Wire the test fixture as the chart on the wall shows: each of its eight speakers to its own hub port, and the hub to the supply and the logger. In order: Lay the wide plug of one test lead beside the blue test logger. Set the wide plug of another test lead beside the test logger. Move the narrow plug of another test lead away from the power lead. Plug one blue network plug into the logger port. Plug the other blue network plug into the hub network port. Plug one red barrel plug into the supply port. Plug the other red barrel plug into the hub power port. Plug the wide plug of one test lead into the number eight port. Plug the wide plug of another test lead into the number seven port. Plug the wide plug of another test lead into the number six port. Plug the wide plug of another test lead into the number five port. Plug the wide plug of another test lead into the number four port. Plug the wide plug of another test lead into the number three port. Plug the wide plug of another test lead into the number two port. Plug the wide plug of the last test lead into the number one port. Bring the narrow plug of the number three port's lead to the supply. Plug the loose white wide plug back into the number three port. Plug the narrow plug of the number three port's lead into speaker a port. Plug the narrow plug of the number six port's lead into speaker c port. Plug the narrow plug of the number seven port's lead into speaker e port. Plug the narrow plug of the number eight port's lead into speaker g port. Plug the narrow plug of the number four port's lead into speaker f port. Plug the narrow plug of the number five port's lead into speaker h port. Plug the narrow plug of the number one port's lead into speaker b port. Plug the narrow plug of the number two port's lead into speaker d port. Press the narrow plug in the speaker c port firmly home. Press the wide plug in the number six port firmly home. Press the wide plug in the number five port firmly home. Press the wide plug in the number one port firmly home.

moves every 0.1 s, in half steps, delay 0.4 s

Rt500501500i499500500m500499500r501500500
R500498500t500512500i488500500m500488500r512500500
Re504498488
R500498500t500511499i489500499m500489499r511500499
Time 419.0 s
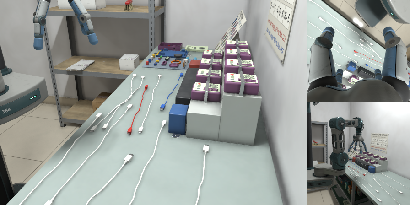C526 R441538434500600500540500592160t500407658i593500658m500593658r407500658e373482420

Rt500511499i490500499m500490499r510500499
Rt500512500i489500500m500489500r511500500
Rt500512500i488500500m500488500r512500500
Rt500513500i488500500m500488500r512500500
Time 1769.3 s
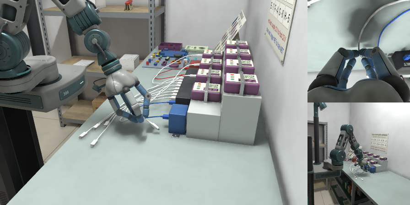C526 R488603439543588480587466537015t500491657i514500659m500524658r475500658e417488451

hold
hold
hold
hold
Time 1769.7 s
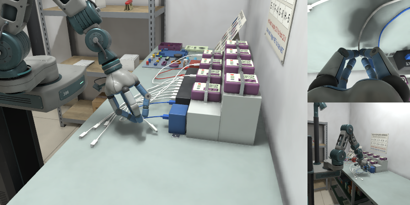C526 R488603439542588479587467536015t500491657i514500659m500524658r475500658e418488451

hold
hold
hold
hold
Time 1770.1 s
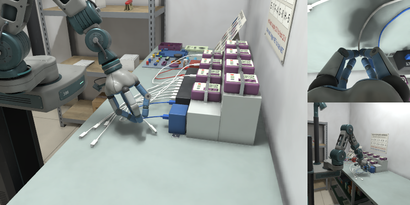C526 R488603439542588479587467536015t500491657i514500659m500524658r475500658e418488451

hold
hold
hold
hold
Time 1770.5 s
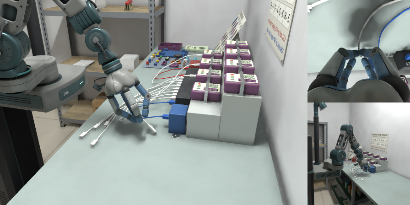C526 R488603439542588479587467536015t500491657i514500659m500524658r475500658e418488451

hold
R498500499500506500500
R496500495500512500500
R496502491501522503500
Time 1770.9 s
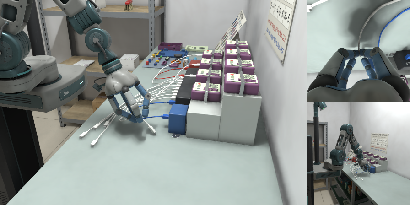C526 R488603439542588479587467536015t500491657i514500659m500524658r475500658e418488451

R494502486501530503500
R493500483501536503500
R493500483501538503500
R494500481503538504500
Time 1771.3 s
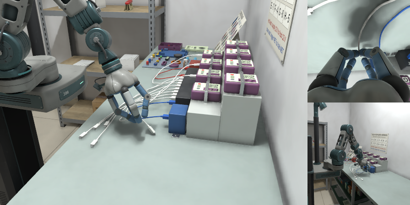C526 R487604438539589476590468528015t500491657i514500659m500524658r475500658e419488452

R494502481503538504500
R493500483504538502500
R493500483502538501500
R492502485502536501500
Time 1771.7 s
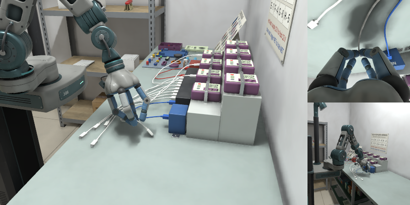C526 R485604434530590468595469502015t500491657i514500659m500524658r475500658e422489453

R491508487503532504500
R491512495504524502500
R490518502504516502500e508512502
R487522507504510502500
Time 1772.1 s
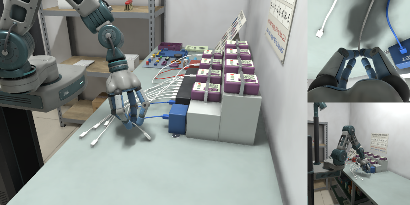C526 R484604430520591463593470478015t500491657i514500659m500524658r475500658e425490454

R488524510505506503500
R494522512508504502500
R494518512508502502500
R492514512506500501500
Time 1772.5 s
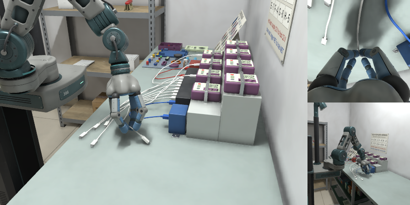C526 R481607430513592463589473463015t500491657i514500659m500524658r475500658e428492454

R494514512506500501500
R497512510505500503500
R497508505504500502500
hold
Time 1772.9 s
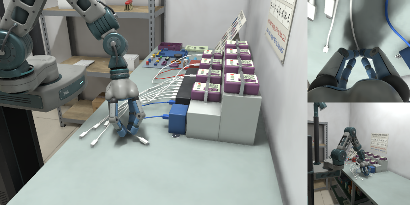C526 R479612433510594468588476459015t500491657i514500659m500524658r475500658e430493454

R499500502
R500500500502500501500
R500500500
hold
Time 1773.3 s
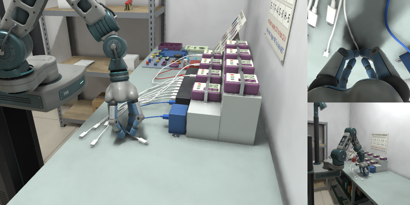C526 R479614434509595470588478458015t500491657i514500659m500525658r475500658e431494454

hold
Rt500493499i505500500
hold
Rt500493499i505500500
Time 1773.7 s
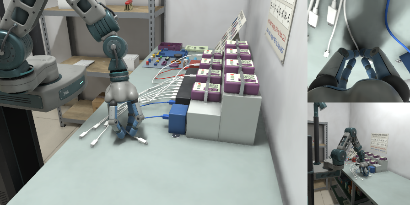C526 R478614434509595471588479458015t500491657i514500659m500525658r475500658e431494453

Rt500493499i505500500
Rt500492500i505500500
Rt500490501i505500500
Rt500488502i505500500
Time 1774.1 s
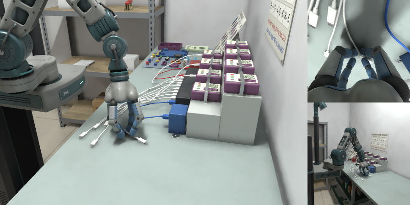C526 R478614434509595471588479458021t500484656i518500659m500524658r475500658e431494453

Rt500488502i505500500
Rt500489501i505500500
Rt500488501i505500499
Rt500487501i505500499
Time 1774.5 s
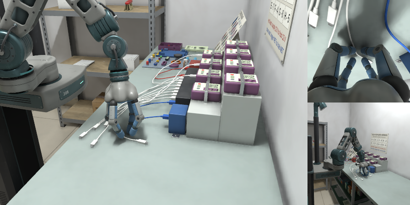C526 R478614434509595471588479458033t500472657i522500658m500524658r475500658e430494453

Rt500486501i505500499
Rt500487502i506500500
R497504501t500490503i507500501
R497502501t500495504
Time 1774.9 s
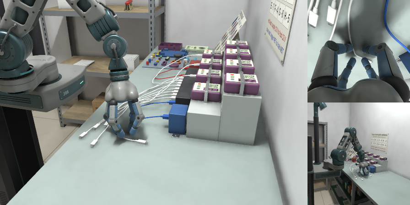C526 R479613434509595471588479458042t500463657i528500657m500524658r475500658e430494453

R498498499498500499500t500501503i504500500
R500492496496498498500t500504503i502500500
R503484490496496498500t500508500
R506476485496494498500t500507498
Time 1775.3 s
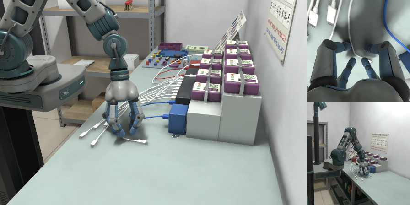C526 R479613434509595471588479458047t500458657i534500658m500524658r475500658e430494453

R506472483495492497500t500502497
R508470484495492497500t500498498
R508470484495492497500
R508474484494492499500t500498500
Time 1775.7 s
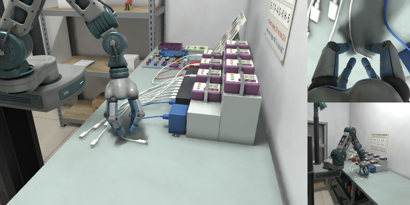C526 R479609432510595469589477461040t500466659i537500658m500524658r475500658e428492453

R505482487496494500500
R504488493
R502494496
R501498498
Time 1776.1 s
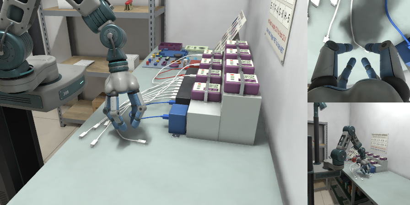C526 R481603429514593466591475468042t500464657i537500658m500524658r475500658e424490452

hold
hold
R503500499498494499500t500512500i488500500m500498500r503500500
R505500498498486499500
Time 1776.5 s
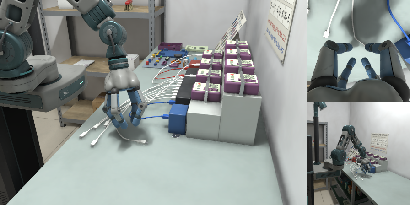C526 R482602428514593466591474469042t500463658i537500658m500524658r475500658e423490452

R508500497498478499500t500511500i488500500
R511500497499472497500t500506497i489500495m500488495r512500495
R513500496499466497500t500503500i497500500m500499500r500500499
R513500496498462499500m500502501r498500501
R513500496498462499500
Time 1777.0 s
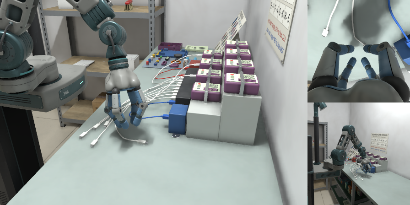C526 R482602428516592466593474473032t500472658i529500658m500523658r477500658e423489451

R514500494499462497500
R516500495501462498500r499500500
R516500495501462498500
R516500495499462497500
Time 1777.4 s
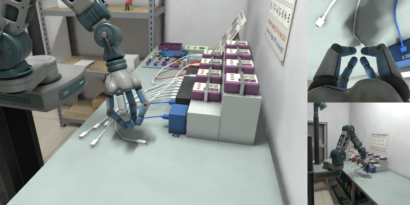C526 R485602427525592470596472497023t500478657i522500657m500519657r480500656e421489450

R514500494499462497500
R514500494499464497500
R513500496499468497500
R511498497501476498500
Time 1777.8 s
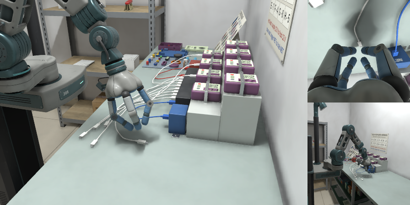C526 R489602426535591479592471527025t500478658i523500658m500522657r478500657e419489446

R506498496501484498500
R503500499
R500500500500498500500
hold
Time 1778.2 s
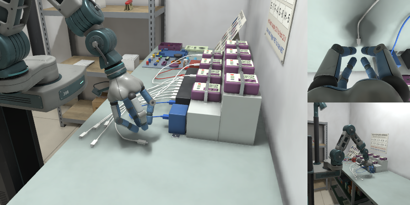C526 R492602425540591488582470549025t500478658i523500658m500522658r478500657e418489442

hold
R497500501500504500500
R495502502500508500500
R494502504500508500500
